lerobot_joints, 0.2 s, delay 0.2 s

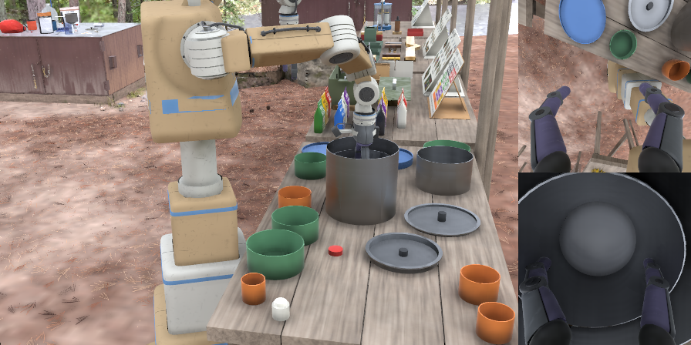R joints 95 0 -124 68 -55 18 83, 444 -97 114, 0 7 -100, 18 98 7, 126, tips 0 -86 138, 0 70 149. L joints 142 37 -128 122 -66 32 -102, 332 281 331, 0 0 -100, 0 -100 0, 107, tips 0 62 146, 0 -62 146. Torso joints 585. Base. Camera -102 -1574 722, 16 92 -36, 98 -18 -3
{"right_j1.pos": 95.2, "right_j2.pos": -0.2, "right_j3.pos": -124.2, "right_j4.pos": 68.3, "right_j5.pos": -55.4, "right_j6.pos": 17.7, "right_j7.pos": 82.9, "right_grip.pos": 100, "right_thumb_x.pos": 0.0, "right_thumb_y.pos": -86.1, "right_thumb_z.pos": 138.1, "right_index_x.pos": 0.0, "right_index_y.pos": 70.1, "right_index_z.pos": 149.4, "left_j1.pos": 142.0, "left_j2.pos": 36.6, "left_j3.pos": -128.2, "left_j4.pos": 121.8, "left_j5.pos": -66.0, "left_j6.pos": 31.6, "left_j7.pos": -101.8, "left_grip.pos": 85, "left_thumb_x.pos": 0.0, "left_thumb_y.pos": 61.8, "left_thumb_z.pos": 146.3, "left_index_x.pos": 0.0, "left_index_y.pos": -61.6, "left_index_z.pos": 146.5, "t1.pos": 585.5, "forward.pos": 0.0, "left.pos": 0.0, "turn_left.pos": 0.0}

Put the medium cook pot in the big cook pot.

{"right_j1.pos": 92.4, "right_j2.pos": -3.2, "right_j3.pos": -126.7, "right_j4.pos": 64.2, "right_j5.pos": -56.2, "right_j6.pos": 17.1, "right_j7.pos": 82.0, "right_grip.pos": 88, "right_thumb_x.pos": 0.0, "right_thumb_y.pos": -66.4, "right_thumb_z.pos": 148.9, "right_index_x.pos": 0.0, "right_index_y.pos": 51.2, "right_index_z.pos": 150.7, "left_j1.pos": 141.9, "left_j2.pos": 36.5, "left_j3.pos": -128.2, "left_j4.pos": 121.7, "left_j5.pos": -66.0, "left_j6.pos": 31.6, "left_j7.pos": -101.9, "left_grip.pos": 85, "left_thumb_x.pos": 0.0, "left_thumb_y.pos": 61.9, "left_thumb_z.pos": 146.3, "left_index_x.pos": 0.0, "left_index_y.pos": -61.6, "left_index_z.pos": 147.2, "t1.pos": 585.5, "forward.pos": 0.1, "left.pos": -0.1, "turn_left.pos": 0.0}
